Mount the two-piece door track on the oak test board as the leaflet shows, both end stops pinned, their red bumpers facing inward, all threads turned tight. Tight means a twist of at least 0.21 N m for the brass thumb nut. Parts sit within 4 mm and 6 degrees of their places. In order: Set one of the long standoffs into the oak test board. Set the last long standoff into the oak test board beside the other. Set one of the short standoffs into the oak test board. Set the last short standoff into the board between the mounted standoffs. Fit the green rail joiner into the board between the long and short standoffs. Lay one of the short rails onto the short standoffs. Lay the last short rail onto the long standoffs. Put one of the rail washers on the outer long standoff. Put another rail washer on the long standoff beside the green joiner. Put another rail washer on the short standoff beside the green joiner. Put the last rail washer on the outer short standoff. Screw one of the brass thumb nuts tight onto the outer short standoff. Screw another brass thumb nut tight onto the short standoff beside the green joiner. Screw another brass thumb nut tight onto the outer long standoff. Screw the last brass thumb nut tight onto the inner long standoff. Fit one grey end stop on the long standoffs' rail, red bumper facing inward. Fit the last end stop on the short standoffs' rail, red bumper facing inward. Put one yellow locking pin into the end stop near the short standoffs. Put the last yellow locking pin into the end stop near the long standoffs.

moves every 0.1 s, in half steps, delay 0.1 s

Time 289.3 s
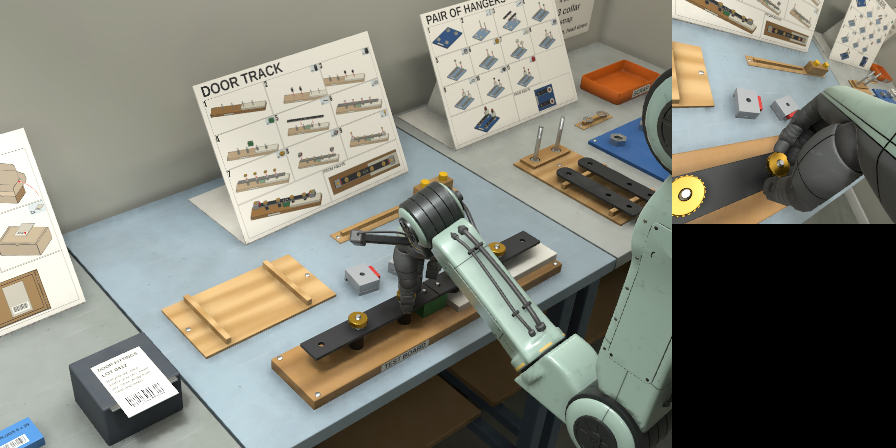C535 R539724519501600499500501600027t520528649i528578649m508571645r487548580e593696427

R494498497502436502500t500499500i501502500m501504501
R494498499502436502500i501502500m501506502
R496498499502438502500i501502501m501507503
R498498500502438502500i502504501m500507503
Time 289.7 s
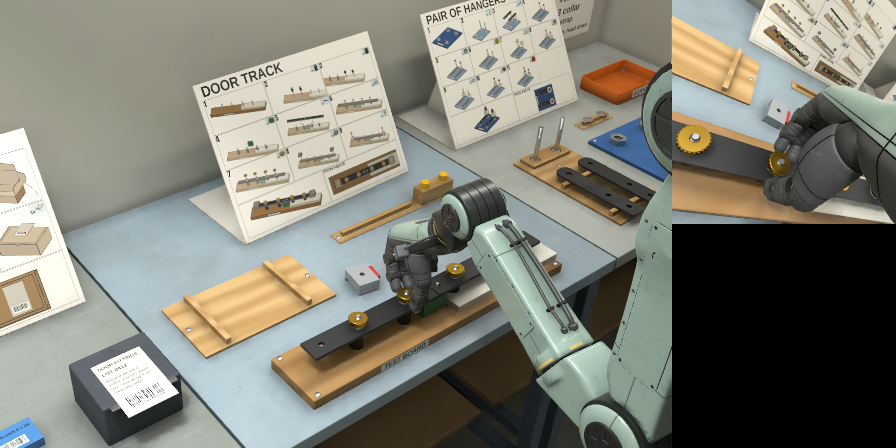C535 R538724519500600499454501589032t519528649i529581649m509578647r487548580e595696424

R500500500502438500500i502504501m500506502
R502500500500436500500m500505502
R502500502500446502500
R500498502500470502500
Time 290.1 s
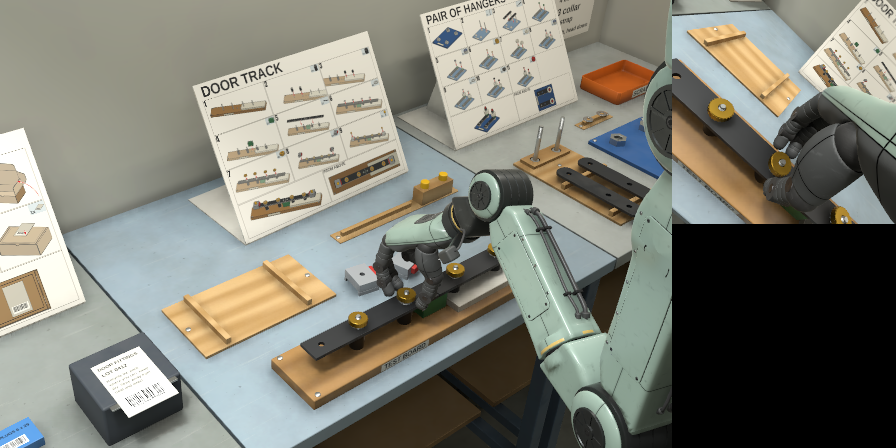C535 R538724519500600500419500559038t519527649i531584650m509584650r487548580e592696429

Rm499501500
R500500498
hold
hold
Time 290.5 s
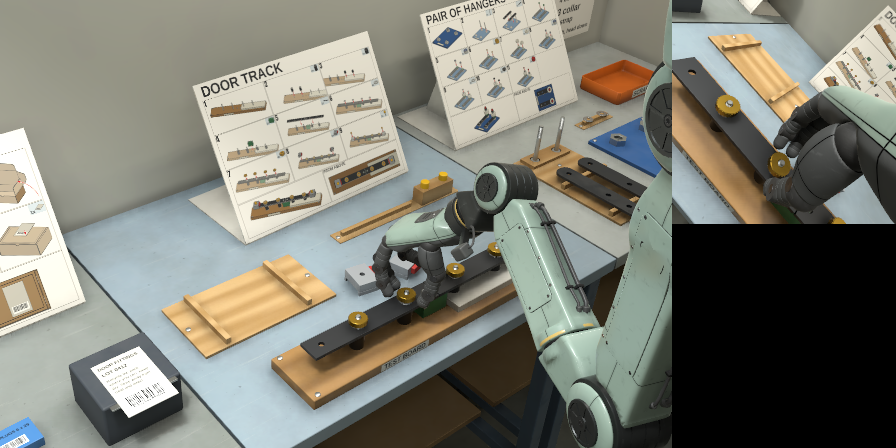C535 R538724519499600500417500556038t519527649i531584650m508585650r487548580e592696430

hold
R500502502
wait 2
Rt500502500i500499500m500499500
Rt500506500i500496500m500495500
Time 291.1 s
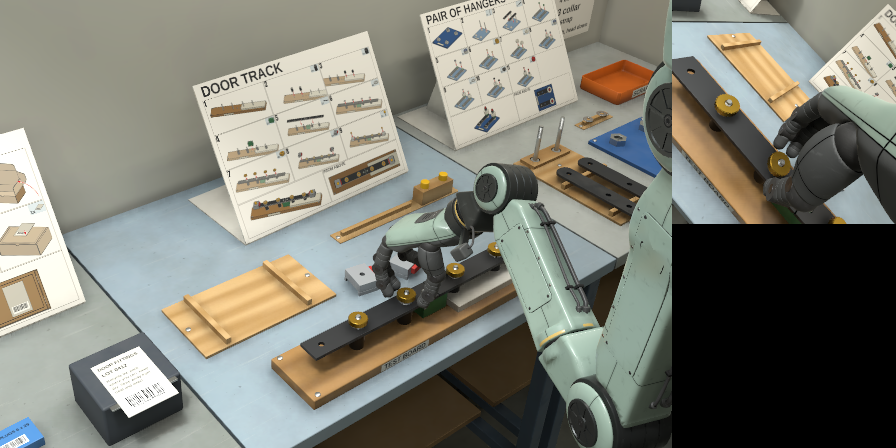C535 R538724519499600500417500556038t519527649i531584650m508585650r487548580e592696430

Rt500506500i500495500
Rt500506500i500495500m500495500
Rt500505500i500495500m500495500
Rt500505500i500495500m500495500
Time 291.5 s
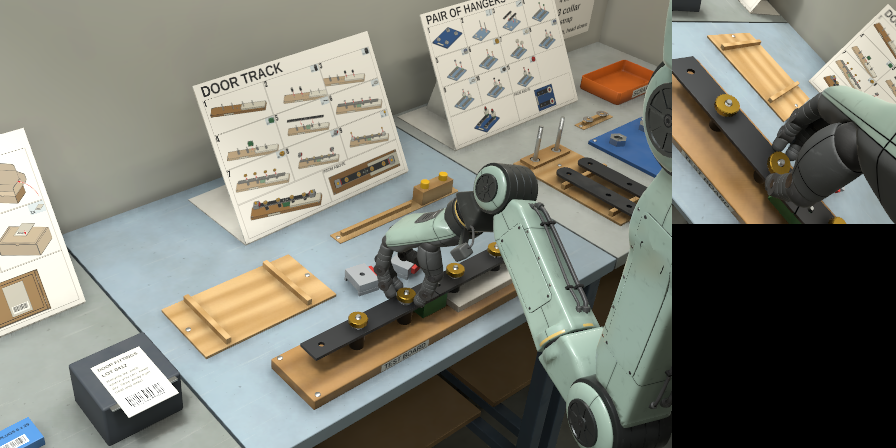C535 R538724519499600500417500556026t519534649i531579650m508579650r487548580e592696430

Rt500500499i500495500m500495500
Ri500501500m500494500
Rt501513496i499494498m500495497r500500499
Rt503529491i498488496m500490495r500500497
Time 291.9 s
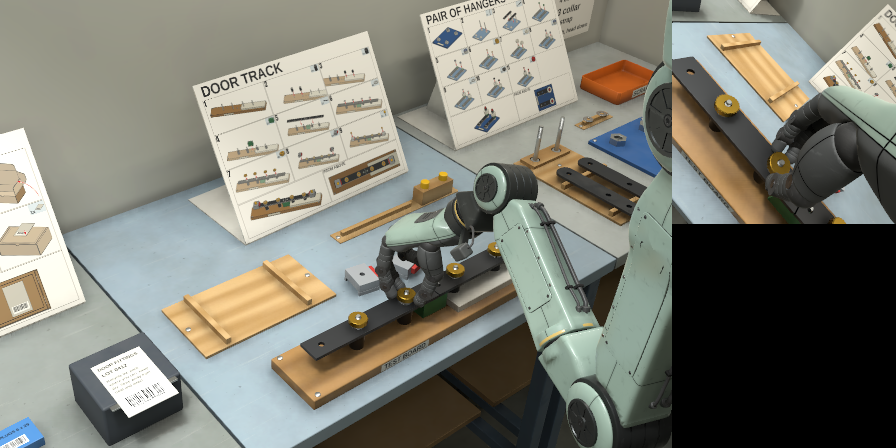C535 R538724519499600500417500556023t519534648i531577650m508575650r487548580e592696430

Rt504535488i498484495m499487493r500500496
R503500496500512500500t503529491i498487496m500489495
R503502494500528500500t504531489i497484495m500487494r500500496
R503504492500544498500t505528490i497484495m500488495
